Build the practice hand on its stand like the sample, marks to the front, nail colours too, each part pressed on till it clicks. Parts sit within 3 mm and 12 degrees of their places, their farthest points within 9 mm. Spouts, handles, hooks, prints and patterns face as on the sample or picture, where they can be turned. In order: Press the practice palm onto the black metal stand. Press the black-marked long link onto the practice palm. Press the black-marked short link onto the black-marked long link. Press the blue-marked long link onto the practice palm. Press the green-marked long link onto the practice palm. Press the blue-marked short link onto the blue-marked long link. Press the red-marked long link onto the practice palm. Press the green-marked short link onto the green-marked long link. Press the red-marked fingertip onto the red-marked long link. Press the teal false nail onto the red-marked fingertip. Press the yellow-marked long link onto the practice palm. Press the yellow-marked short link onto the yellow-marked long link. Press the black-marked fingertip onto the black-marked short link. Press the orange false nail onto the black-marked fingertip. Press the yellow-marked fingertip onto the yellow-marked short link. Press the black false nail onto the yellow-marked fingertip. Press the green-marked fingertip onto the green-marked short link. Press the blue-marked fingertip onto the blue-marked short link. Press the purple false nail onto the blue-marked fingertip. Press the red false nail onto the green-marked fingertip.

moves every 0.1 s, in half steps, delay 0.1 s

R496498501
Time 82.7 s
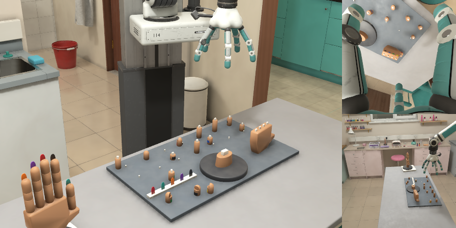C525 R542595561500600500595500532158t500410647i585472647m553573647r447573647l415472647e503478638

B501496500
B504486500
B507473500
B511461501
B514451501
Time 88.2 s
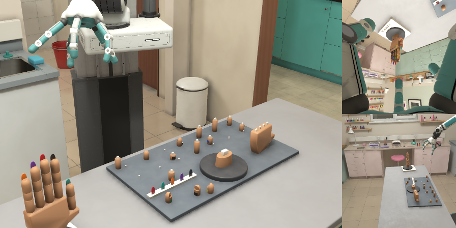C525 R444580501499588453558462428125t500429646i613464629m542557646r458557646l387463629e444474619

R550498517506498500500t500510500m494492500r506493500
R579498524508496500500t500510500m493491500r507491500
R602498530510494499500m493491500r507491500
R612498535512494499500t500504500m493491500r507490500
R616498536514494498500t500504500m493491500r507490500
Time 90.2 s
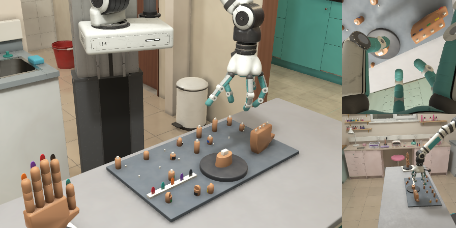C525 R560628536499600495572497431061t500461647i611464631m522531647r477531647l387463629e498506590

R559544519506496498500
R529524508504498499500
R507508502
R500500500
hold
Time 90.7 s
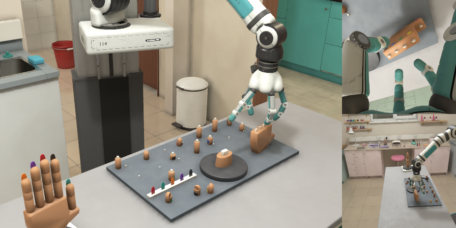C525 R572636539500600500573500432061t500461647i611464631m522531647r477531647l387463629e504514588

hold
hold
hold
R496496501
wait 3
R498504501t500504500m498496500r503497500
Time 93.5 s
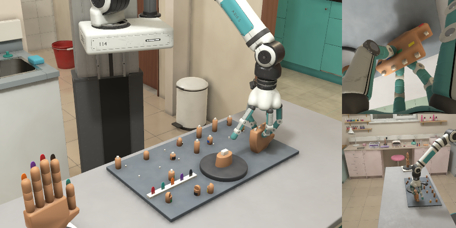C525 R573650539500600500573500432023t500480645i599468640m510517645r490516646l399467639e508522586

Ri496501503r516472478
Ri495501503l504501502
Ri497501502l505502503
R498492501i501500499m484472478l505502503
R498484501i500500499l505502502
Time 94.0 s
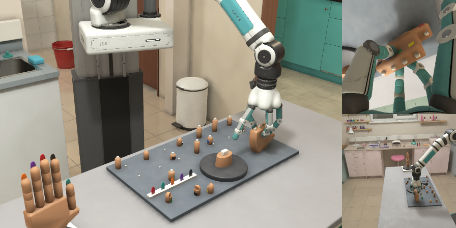C525 R573649539500600500573500432023t500480645i595469643m510517645r490516646l406469643e508522586

R496464501
R496440501i497501502l503501501
R490424494i495502503l502501501
R474426482500502500500
R452444463500506500500i498501501r515471478
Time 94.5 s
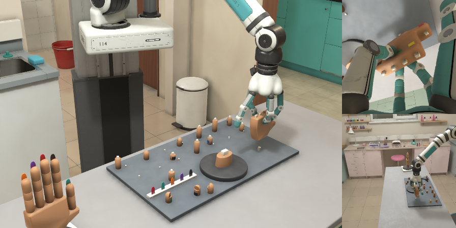C525 R570634538500600500573500432023t500480645i591470645m511516645r490516646l410471645e503513588

R432468442500510500500
R418488429500510500500i499500500m485472478
R411496425500510500500
R412498429500512500500
R422496435500510500500
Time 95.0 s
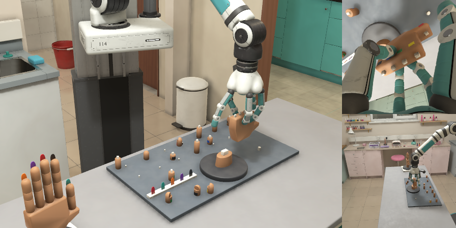C525 R549631519501600500566500425023t500480645i590471645m511516645r490516646l411471645e492508580

R441498452498508501500
R463504473
R482504488
R493502498
hold
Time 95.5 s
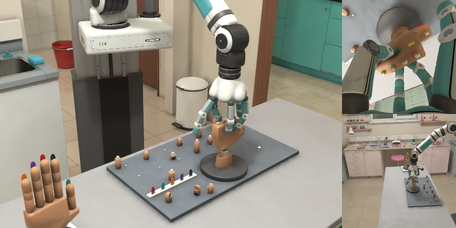C525 R540632512500600499563499422023t500480645i590471645m511516645r490516646l411471645e488509576

hold
hold
hold
Ri499500500m486471479r514471478
R498498501
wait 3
R498498499502500499500
R499498498502498499500
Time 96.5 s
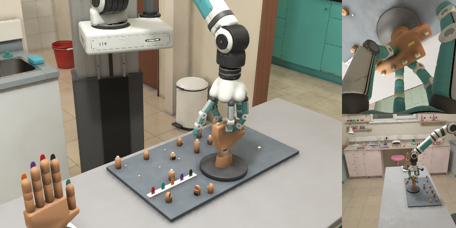C525 R540632511500600500563500422023t500480645i589471645m511516646r490516646l411471645e488509576

R499502498502498499500
R498508501
R496514501
R496514501r513470478
R498516501
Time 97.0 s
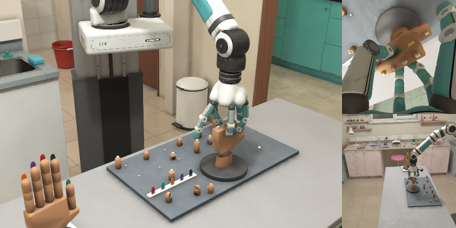C525 R541635511500600501564500423023t500480645i589471645m511516646r490516646l411471645e489511575

R498520501
R498522501
R496520501
R496528501
R496536501m482474478r518474478
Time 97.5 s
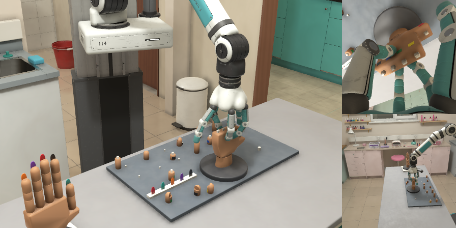C525 R541638511501600500564500423022t500479645i589471645m511515645r490515645l411471645e490514574

hold
hold
hold
hold
R496520501t500518490m491486491r509486491
R496508501500500500500t500499500m500499500r500499500
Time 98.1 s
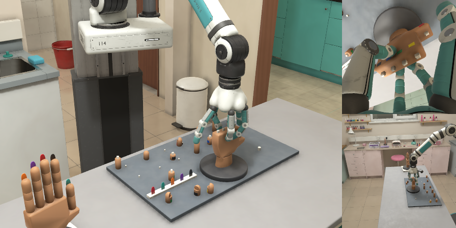C525 R541638511501600500564500423022t500480644i589471645m509516645r491516645l411471645e490514574

R498502501m501500500r499500500
R496496501m501500500r499500500
R496486501t500501500m501500500r499500500
R497474503t500500499m501501500r499501500
R497452503t500497500i502500499m504504500r496504500l498499499
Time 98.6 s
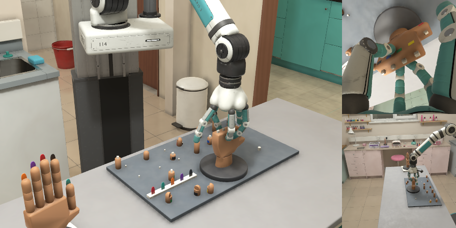C525 R541636511500600500564500423027t500476645i589471645m510518645r490517645l411471645e489512575

R494440502499496498500t500493500i511496494m507507500r492507500l488496494
R487452497500484500500t500492501i513496492m507507501r493507501l487495492
R477474492500470500500t500496501i516495490m505504501r495504501l487496492
R463488487500448500500i514496490r498502501l488496491
R450494483500428500500t500501501i510497492l490497492
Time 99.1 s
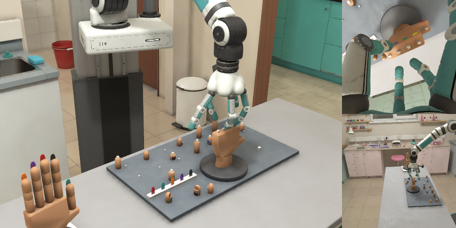C525 R536626509501600500580499440044t500469646i606466635m517524646r483524646l395466636e485506577

R441498481500418500500i506498495l493497494
R440500479500414500500i504499497l496498496
R440500479498412501500
R440500479498414501500
R441506481498414501500l499500499
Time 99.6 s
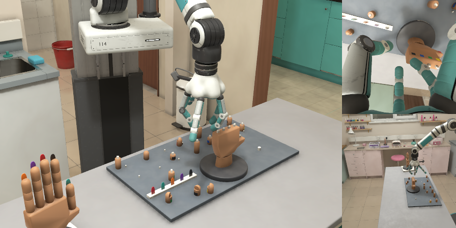C525 R521626503501600500599499517044t500470647i613464629m518524646r483524646l388463630e478504574

R441520481500414500500
R440544479500414500500
R442564479498414501500
R447570482498420501500
R454562486498432501500
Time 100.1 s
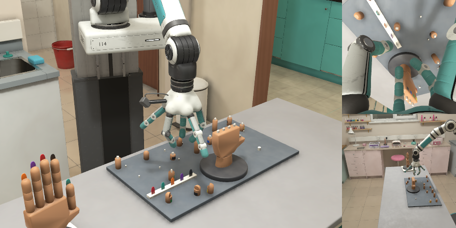C525 R505640498500600501557499582044t500470647i613464629m518524646r483524646l387463629e473509567

R468542490498456501500
R482520497500476500500
R492506500500490500500
hold
hold
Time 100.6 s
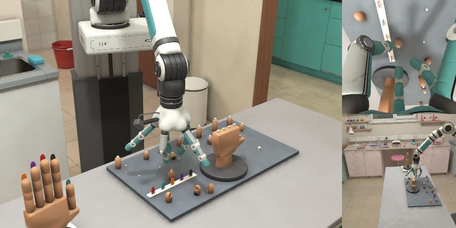C525 R501646496500600500536500593044t500470647i613464629m518524646r483524646l387463629e472513564

R502486508500508500500
R511472518500518500500
R527454538500542500500
R541446557500564500500
R552458568500578500500
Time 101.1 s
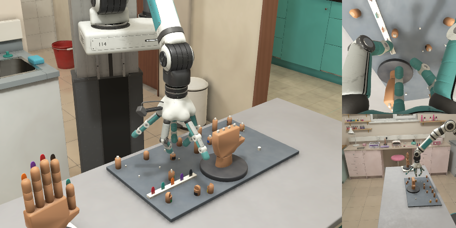C525 R507637504500600500562500578044t500470647i613464629m518524646r483524646l387463629e474505571

R556480574500584500500
R556494574500586500500
R555496572502584499500
R553498572501584498500
R553498572499584498500
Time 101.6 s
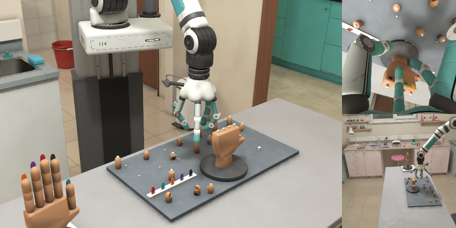C525 R523635524500600500600500510044t500470647i613464629m518524646r483524646l387463629e481499581

R553498572500584500500
R555498572502582499500
R555498570502582499500
R553498570502584499500
R553498572499584498500
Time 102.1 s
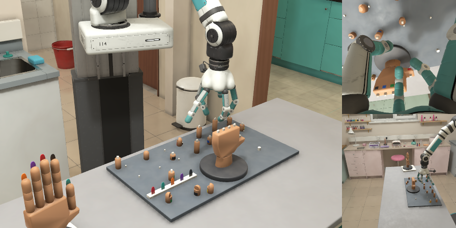C525 R539635543499600500577501436044t500470647i613464629m518524646r483524646l387463629e488497590

R553498572499584498500
R553500572502584499500
R553508570502584499500
R555518570499582498500
R552534568499580498500
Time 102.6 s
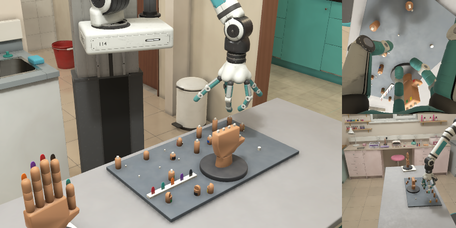C525 R554637562500600500508500400044t500470647i613464629m518524646r483524646l387463629e497499599

R550550567502576499500
R535548550502558499500
R518530528499534498500
R506512513499516498500
hold
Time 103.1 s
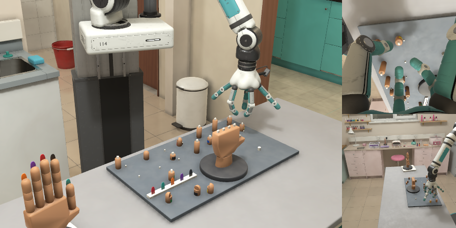C525 R563647573499600500464500407044t500470647i613464629m518524646r483524646l387463629e505505602

hold
R496498501500494500500
R497498503500484500500
R492498508499466498500
R487498512499446498500
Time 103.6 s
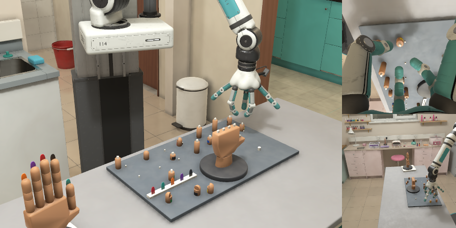C525 R563647574500600500476500403044t500470647i613464629m518524646r483524646l387463629e505505602

R483498515500430500500
R484498517500422500500
R484498517500418500500
R484496517500416500500
R482498517500416500500
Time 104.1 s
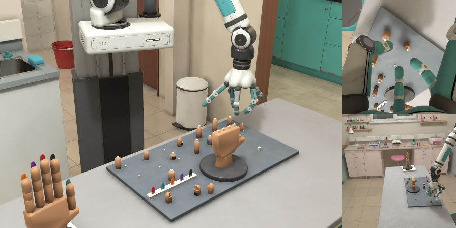C525 R559647578500600500548500412044t500470647i613464629m518524646r483524646l387463629e504503604

R482498517500416500500
R485498519500418500500
R485498519500418500500
R484498517500426500500
R487498512500438500500
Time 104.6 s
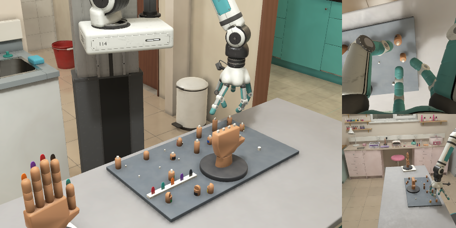C525 R555648583500600500595500470044t500470647i613464629m518524646r483524646l387463629e502500606

R490498507500458500500
R493498504500478500500
R497498503500492500500
hold
hold
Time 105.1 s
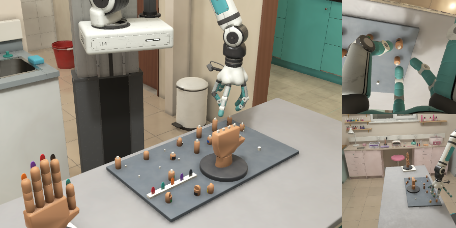C525 R554648584500600500600500491044t500470647i613464629m518524646r483524646l387463629e502500606

hold
R498506501t500503500m499498500r501498500
R498514501t500505500m498497500r502497500
R498526501t500505500r502497500
R496536501t500505500m498497500r502497500
R496540501t500505500m498497500r502497500
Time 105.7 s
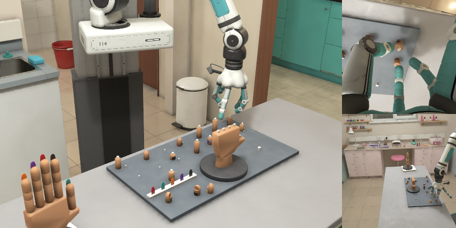C525 R554652584500600500600500490037t500475647i613464629m516522646r484522646l387463629e505504605

R498538501t500505500m498497500r502497500
R499530502t500505500m497497500r502496500
R497518503t500505500m497497500r503496500
R496510501t500505500m497497500
Rt500505500m498497500r503496500
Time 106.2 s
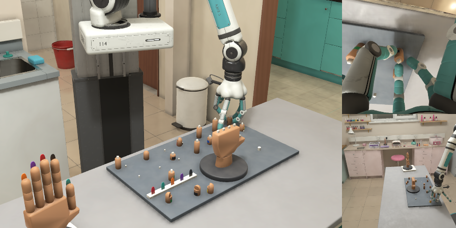C525 R554661584500600500600500490024t500482647i613464629m513518646r487517646l387463629e509509603

R498500501t500505500m498497500r503496500
Rt500505500m498497500r503496500
Rt500501500m498496500r503496500
Rt500500499m497496500r500500499
Rt500515491i498500501m493491494r508490493l502501502
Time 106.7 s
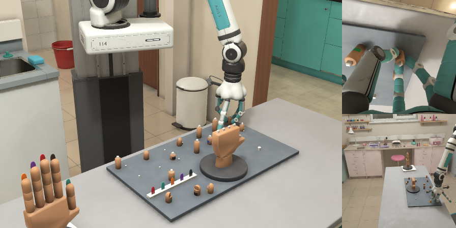C525 R554661584500600500600500490016t500486648i613464629m511514647r490513647l387463629e509509603

Rt500529479i496501504m486482485r515480484l505502504
Rt500530478i494502505m485480483r516479483l506502505
R498490501t500526481i494502505m487481485r514481485l506502505
R498478501i494502505l506502505
R498454501t500526481i494502505m486481484r514480484l506502505
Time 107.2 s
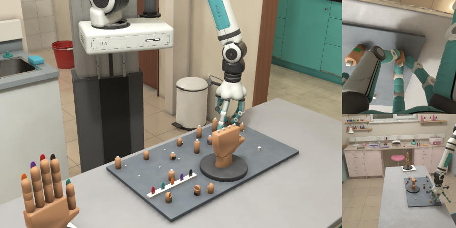C525 R554660584500600500600500490012t500489646i606466635m509513646r491512646l394466634e508507604

R496430499t500527480i494502504m486480483r515480484l506502504
R493408483500506500500t500527479i494502504m485480483r515479483l506502504
R487398462500512500500t500528478i494502504m485479482l507502504
R481398433500520500500t500531475i493502504m483477479r517477479l507502504
R474404408500528500500t500533471m482475476r519475476l507502504
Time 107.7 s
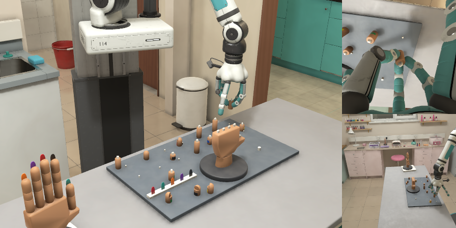C525 R552638578500600500599500484012t500489646i598468641m509513646r491512646l403469641e494494605

R472426394500532500500t500534471m482474476r520474476l506502503
R471450390501532502500i496501502l505502503
R471476388501534502500t500533471
R468492386498534501500
R469498388498534501500i498501501
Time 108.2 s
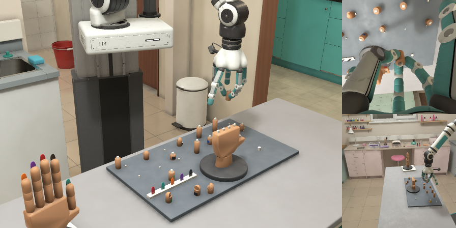C525 R545624548500600501589500455011t500489645i591470644m509513646r491512646l410471645e486493595

R469498388498534501500
R469498388498534501500
R469498390500532500500
R473498402499530498500
R475498418498526499500
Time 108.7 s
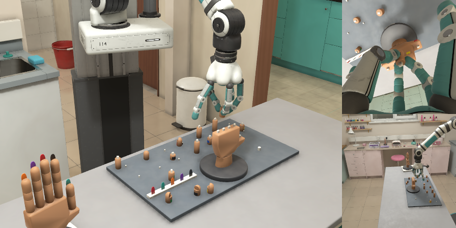C525 R537624517500600501570501429011t500489645i590471645m509513646r491512646l411471645e484502580

R482498445498516501500
R490500472498508501500
R495498491498504501500
hold
hold
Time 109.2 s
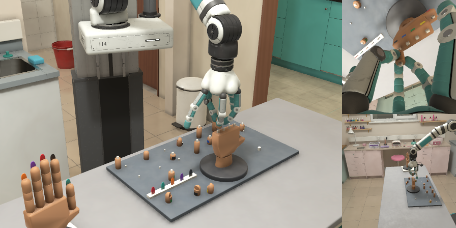C525 R534624506500600500562500421011t500489645i590471645m509513646r491512646l411471645e484506576

hold
R497498503496494495500t500533472i499500500m481474475r520475476
R495500505493490491500
R493502506494492493500
R495506504497494497500
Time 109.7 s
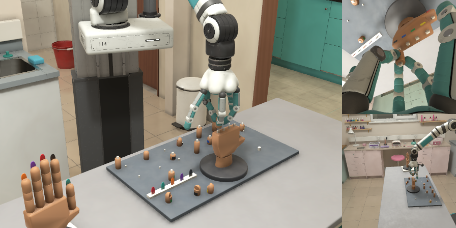C525 R534625507504600497566495425011t500489645i589471645m509513646r491512646l411471645e482504577

R497510503
R497512503499500498500
R498514501
R498516501
R497518503
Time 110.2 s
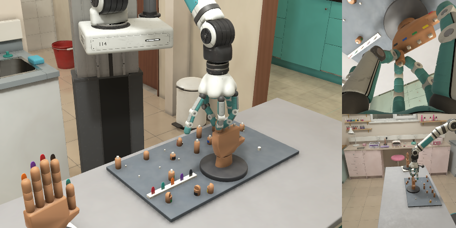C525 R534629507505600496566494426011t500489645i589471645m509513646r491512645l411471645e483505576

R497518503
R497528503
R497534503t500533471m482475477r519474476
hold
hold
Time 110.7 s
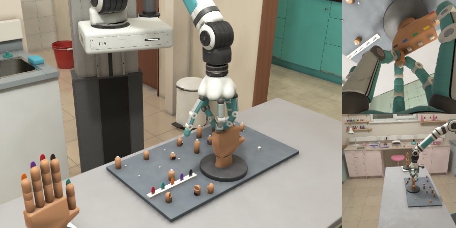C525 R533629507506600495566493426011t500490645i589471645m509513645r491512645l411471645e483506576

R498520501t500518488m490486490r511486490
R498508501t500500501m500499500r500499500
R498502501500500500500t500499500m500499500r499500500
R497496503m500501500
R497486503t500500499r500501500
